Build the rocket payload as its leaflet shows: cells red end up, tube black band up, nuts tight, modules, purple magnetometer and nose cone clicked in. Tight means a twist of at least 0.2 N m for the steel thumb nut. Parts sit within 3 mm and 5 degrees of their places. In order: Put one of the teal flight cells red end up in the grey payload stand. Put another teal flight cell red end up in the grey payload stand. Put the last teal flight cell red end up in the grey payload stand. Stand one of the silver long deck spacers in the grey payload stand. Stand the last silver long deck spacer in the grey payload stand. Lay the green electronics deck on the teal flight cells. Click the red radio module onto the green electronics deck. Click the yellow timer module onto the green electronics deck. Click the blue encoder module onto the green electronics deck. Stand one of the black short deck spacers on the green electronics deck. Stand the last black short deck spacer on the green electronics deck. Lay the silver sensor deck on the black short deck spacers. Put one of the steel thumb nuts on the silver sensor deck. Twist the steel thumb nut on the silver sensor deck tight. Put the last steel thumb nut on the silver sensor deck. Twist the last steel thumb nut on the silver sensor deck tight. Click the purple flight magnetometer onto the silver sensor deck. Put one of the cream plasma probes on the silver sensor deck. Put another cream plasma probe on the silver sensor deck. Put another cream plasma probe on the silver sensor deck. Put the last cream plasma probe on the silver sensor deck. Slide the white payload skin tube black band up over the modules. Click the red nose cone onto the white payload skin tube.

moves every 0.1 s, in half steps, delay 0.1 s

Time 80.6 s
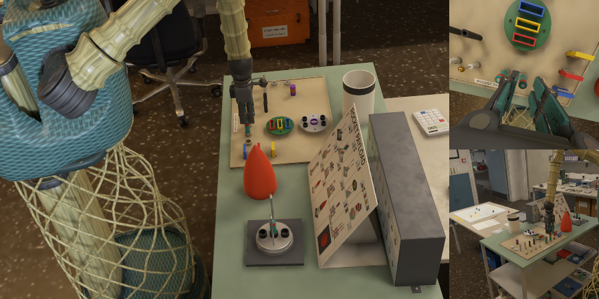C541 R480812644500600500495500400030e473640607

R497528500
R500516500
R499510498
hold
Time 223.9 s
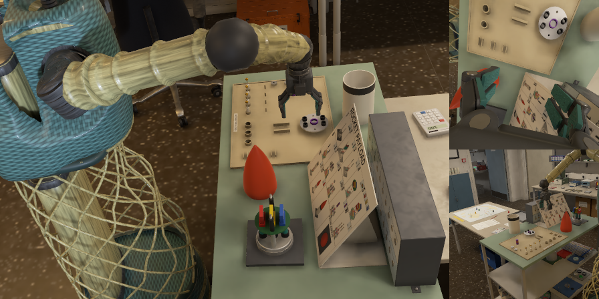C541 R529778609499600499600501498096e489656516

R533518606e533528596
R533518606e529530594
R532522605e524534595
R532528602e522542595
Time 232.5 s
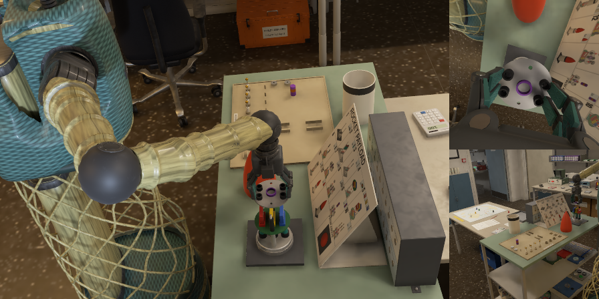C541 R499780517500600501600500495084e425673435

R500516497
R498510501500500500500
R498504501
hold
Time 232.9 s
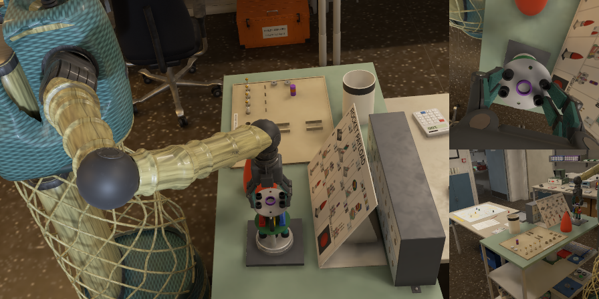C541 R499783516500600500600500495084e426673435

hold
hold
hold
hold
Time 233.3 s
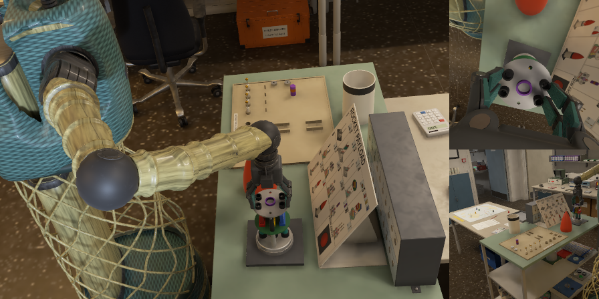C541 R499783516500600500600500495084e426673435

R498498501
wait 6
R500500503
R500504503
R498506501
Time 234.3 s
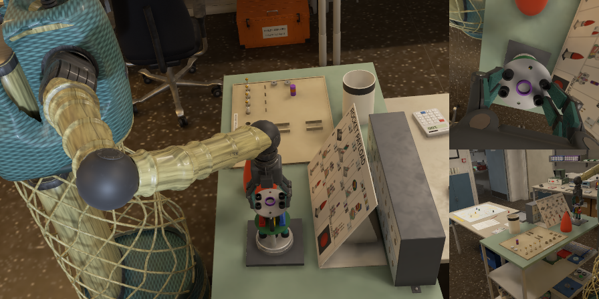C541 R499784516500600500600500495084e426673435

R498508501
R498508501
R500508503
R498508501
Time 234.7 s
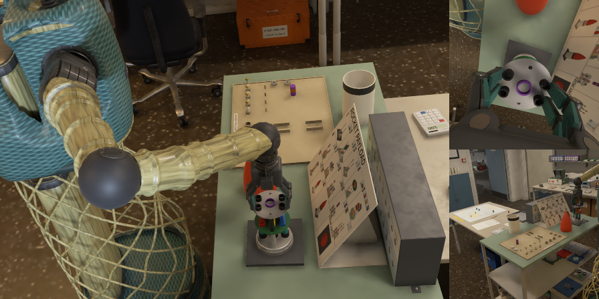C541 R498786516500600500600500495084e427673436

R500508500
R500508500
R498508501
R498508501
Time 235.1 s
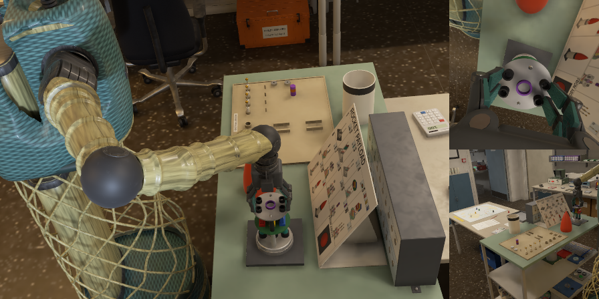C541 R499788516500600500600500495084e428673436

R498508501
R498508501e503506500
R498506501
hold
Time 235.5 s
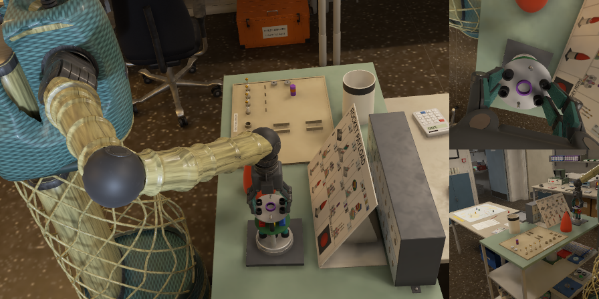C541 R499789516500600499600500495084e429673437

hold
R498502501501500502510
R498500501501500502508
R498498501
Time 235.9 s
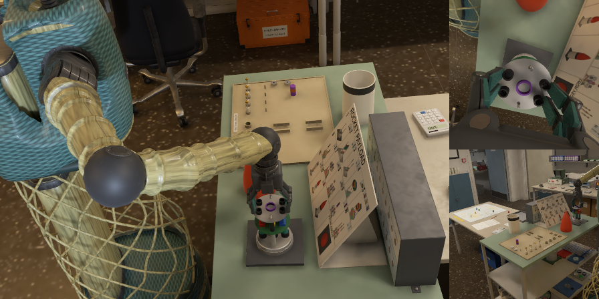C541 R498790516500600499600500495088e429673437

hold
hold
hold
hold
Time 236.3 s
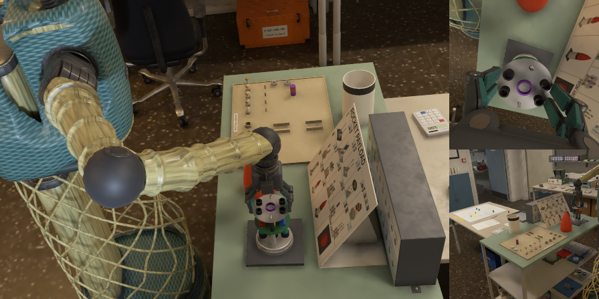C541 R498789516500600500600500495092e429673437

hold
R500490500
R500482500
R500478503
R498480501
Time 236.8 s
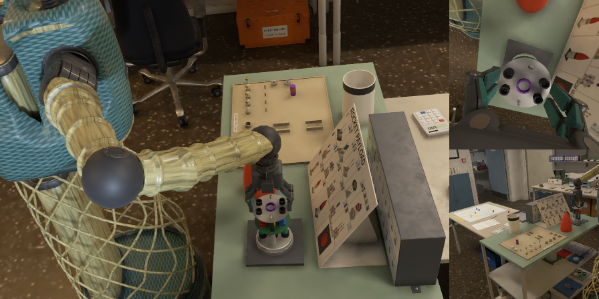C541 R499787516500600500600500495092e428673436

R498488501
hold
hold
hold
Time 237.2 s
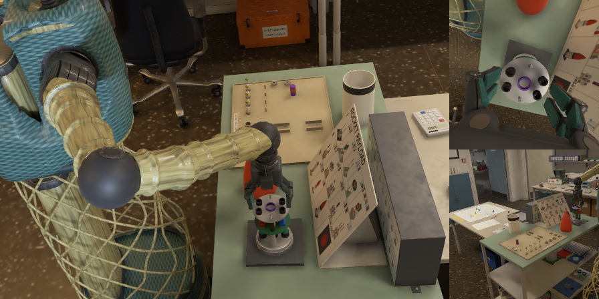C541 R498785516500600500600500495092e427673436

R501484502500500500460
R501468504500500500460
R502452522500502500460e498488501
R503446546499504498461
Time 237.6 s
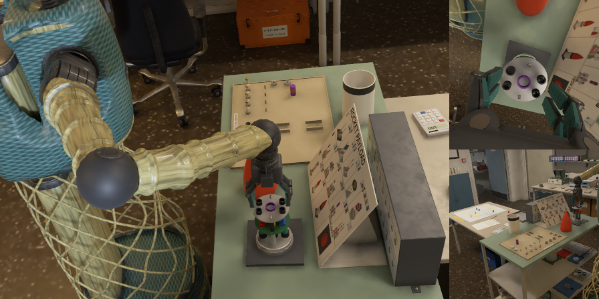C541 R499781516500600500600500495064e426672435

R508454575500504500500
R513468597500504500500
R514482608500504500500e589440577
R513490613500504500500e590452582
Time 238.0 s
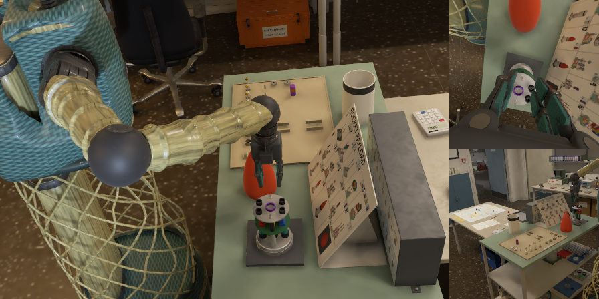C541 R501772533500600500600500492038e441659448

R513496610500506500500e588462586
R514500608503506500500e584466589
R514504608503506500500e579474590
R514506611502506499500e576480593
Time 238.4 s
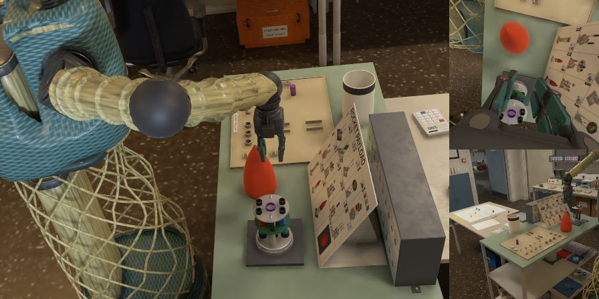C541 R504772557500600499599500488038e460651468

R513508610502506499500e573488598
R514510608502506499500e567492597
R513512607502506499500e561496597
R514514608502506499500e558502599
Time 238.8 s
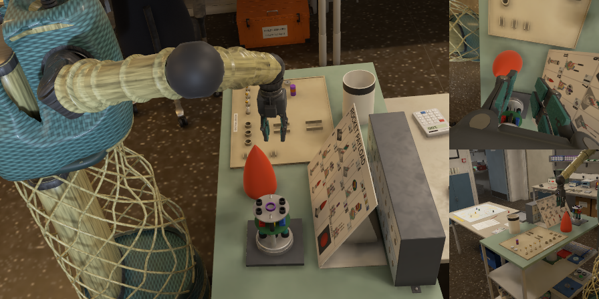C541 R506774580500600499599500483038e475648490

R514514608502506499500e554506600
R514516608503506500500e548508600
R514518608503506500500e544512600
R514518608502506499500e540518599
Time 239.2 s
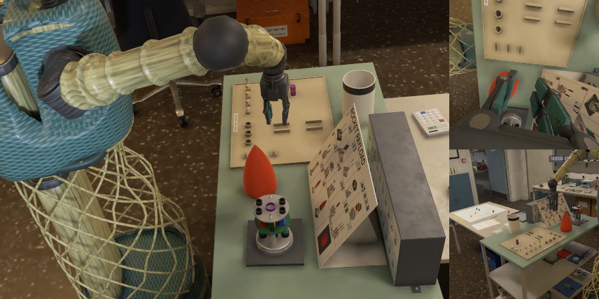C541 R509777604500600500598500479038e486650512

R514520608502506499500e535520600
R514520608502506499500e531522600
R515522606502506499500e527524599
R515522606502506499500e523528597
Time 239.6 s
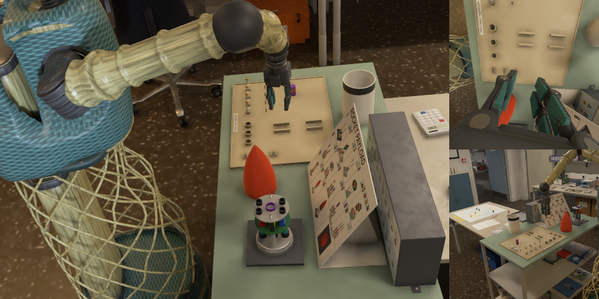C541 R512781627499600500597500475038e493654534

R515524606502506499500e519530598
R516524607502506499500e516536597
R516526607500506497500e512538595
R515526606500506497500e507540596
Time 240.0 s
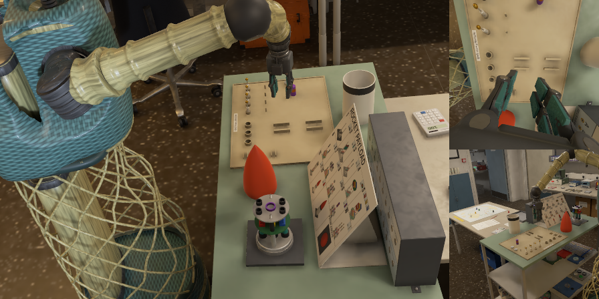C541 R515786650499600500596501471038e496662555

R515528606502506499500e505546593
R516528604502506499500e500546594
R516530604502506499500e496550595
R515532606500506497500e490552594
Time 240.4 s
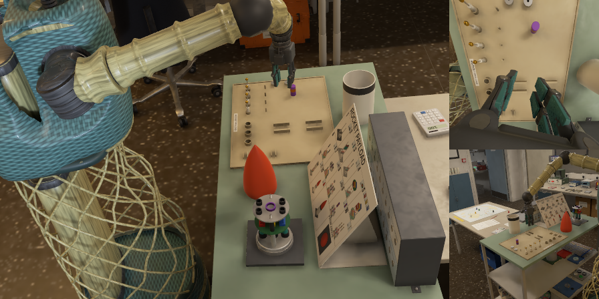C541 R518793673499600499594501466038e497672576

R514534604500506497500e486556592
R515534603502506499500e482558593
R517538602502506499500e476562593
R517542602e471570592
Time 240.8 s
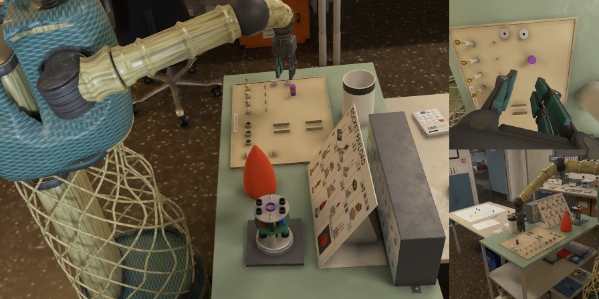C541 R521800695499600499593501462038e493686596

R514548598502504496500e466578596
R513550594502506496500e460578591
R512552577e458576582
R509550554500502497500e462566561
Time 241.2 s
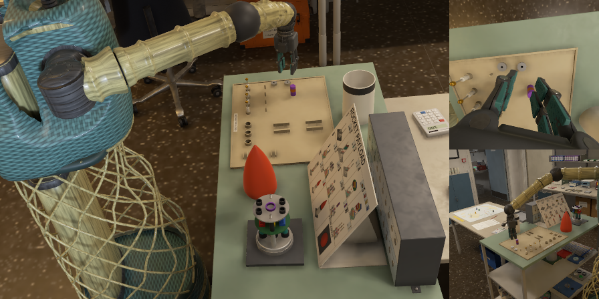C541 R523810716499600500591501459038e484703616

R507540528500502497500e476550534
R505530509e488530514
R504518499
R503510498
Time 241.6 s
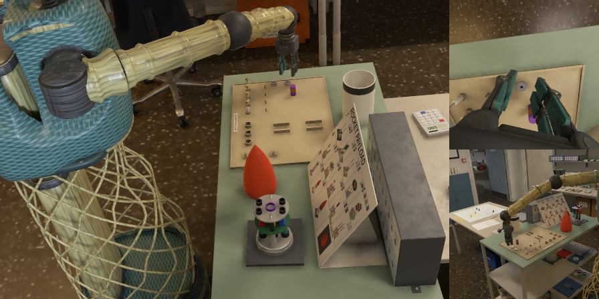C541 R524818722499600499591500458038e480711621

hold
hold
hold
hold
hold
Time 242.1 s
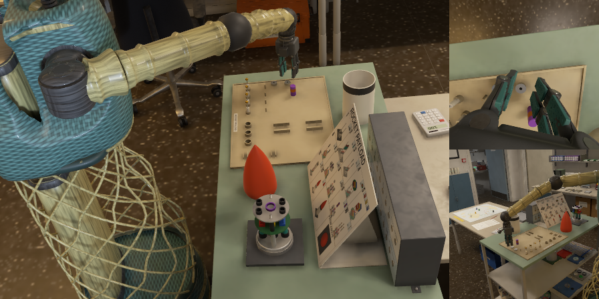C541 R524819721500600500591500458038e481711621

R502500499
hold
R502500499
hold
hold
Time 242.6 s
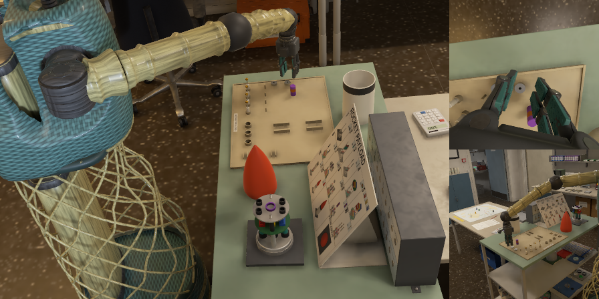C541 R525819721500600500591500458038e481711621

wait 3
R494504492
R489512483
R487520477
R487526480
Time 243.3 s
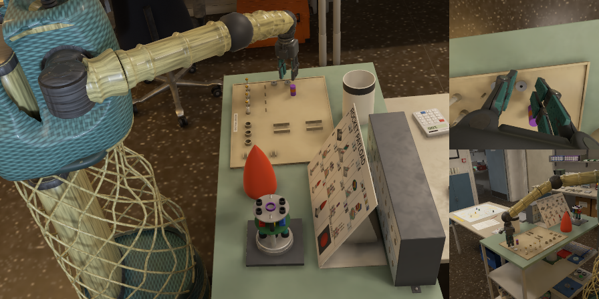C541 R523822718500600500591500458038e482710618

R491526489
R498520497
R499512498
R499506498
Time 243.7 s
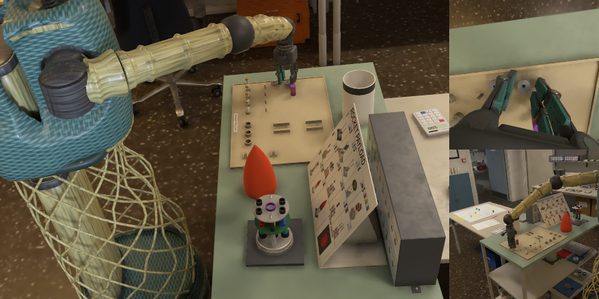C541 R522826717500600500591500458038e482712618

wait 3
R500500500
hold
hold
R500500500500500500462
hold
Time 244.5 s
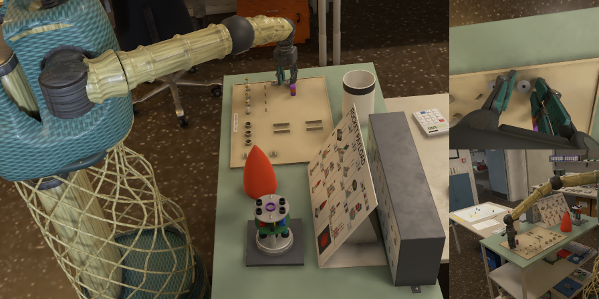C541 R522826717500600500591500458038e482712618

hold
hold
hold
hold
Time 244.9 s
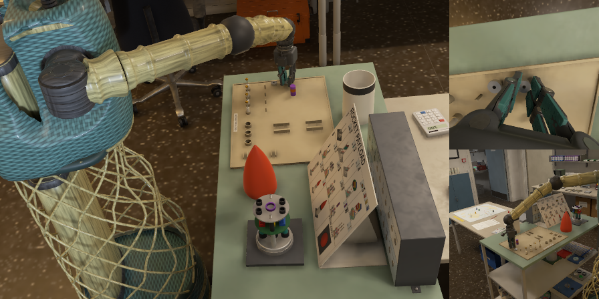C541 R522826717500600500591500458020e482712618

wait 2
R500486500
R499468498
R498446484e519450472
R495432465501502502500
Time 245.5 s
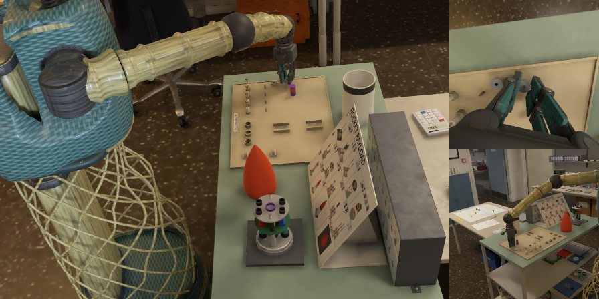C541 R521820716501600500591499458020e484706615

R494428441501504502500
R491434421e538416419
R490442406498502501500e536424407
R487450400500502503500
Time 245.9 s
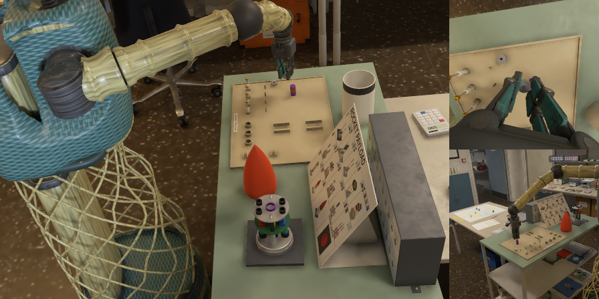C541 R520807700501600500590499456020e492688599

R487454400500504503500
R486456399e517434412
R488460397498504501500e514442408
R488464395e509444409
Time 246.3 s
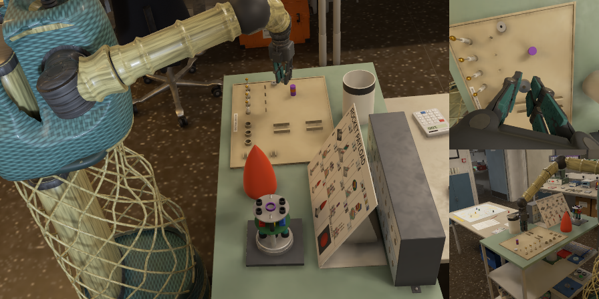C541 R517797678501600501589499454020e496673579

R488466395498504501500e505446409
R488466395e501450408
R485468394500504503500e496454408
R487470393e492456407
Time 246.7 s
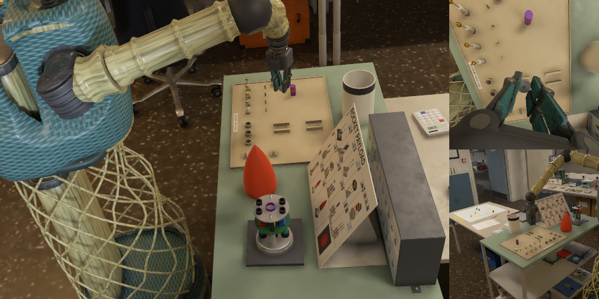C541 R514789653501600501587500452020e496661559

R487472393498504501500e489460409
R487472393e486464409
R487474393498504501500e482464407
R488474395498504501500e478468405
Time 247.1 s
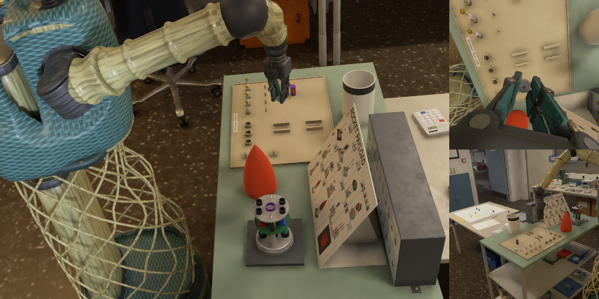C541 R512784633501600501586500450020e493653539

R487476393498504501500e474472403
R487476393e470474404
R487478393498504501500e467476404
R487480393e463480402
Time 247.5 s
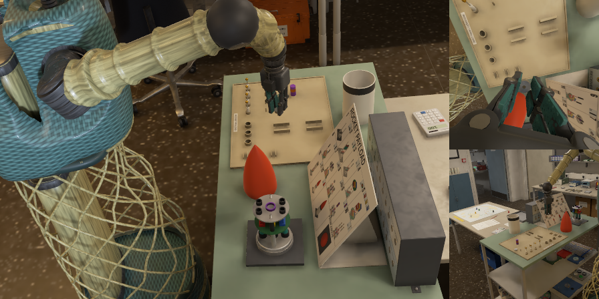C541 R509779610501600501585500447020e486647518

R486482392498504501500e457484401
R486482392498504501500e453488402
R486482392498504501500e449492400
R487484393e445494401
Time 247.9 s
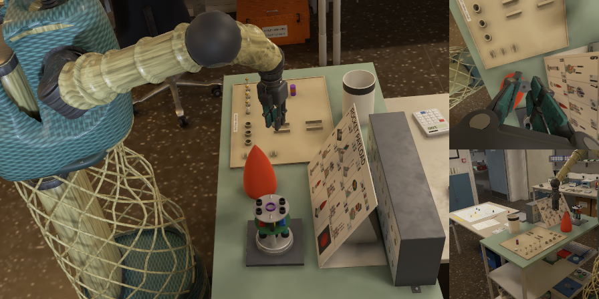C541 R506775587500600501584500445020e476644496

R488486392498504501500e440500402
R487488390e436504403
R486490392498502501500e431508404
R486492392498504501500e428514406
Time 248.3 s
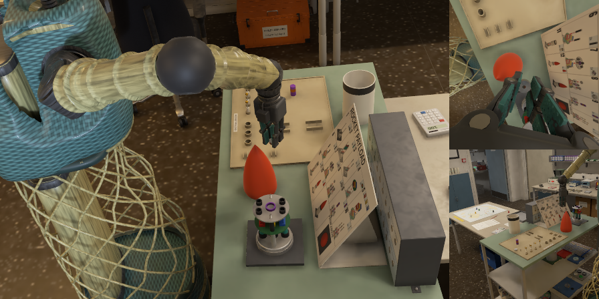C541 R503773563500600501582501443020e462645474

R487496393e426518410
R488500392497502500500e424530410
R488506392497502500500
R486514396497504500500
